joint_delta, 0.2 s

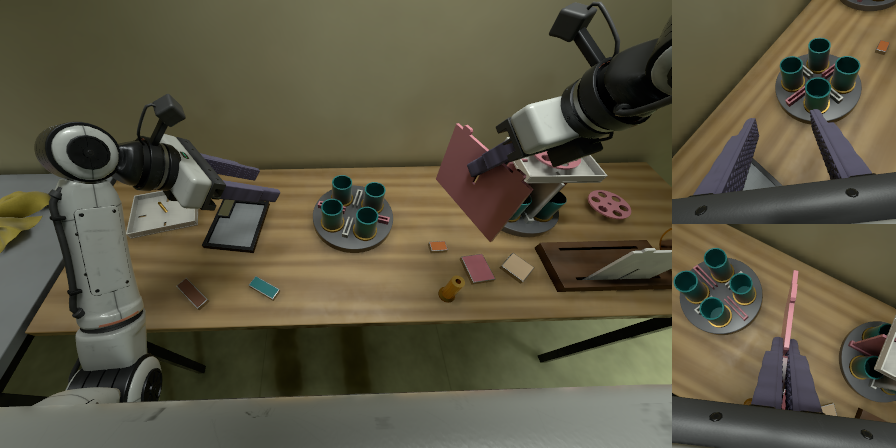R joints 73 67 -60 125 -105 83 37, 475 -250 249, 45 15 -88, 32 -95 1, 5. L joints 21 7 2 118 43 -102 149, 510 128 184, 46 -57 -68, -78 -62 0, 62. Torso joints 383. Base. Camera 143 -2 562, 58 -2 -81, -3 -100 0

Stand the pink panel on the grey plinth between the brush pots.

R494459496466510474417495 L500500500500501500500500 B500500500
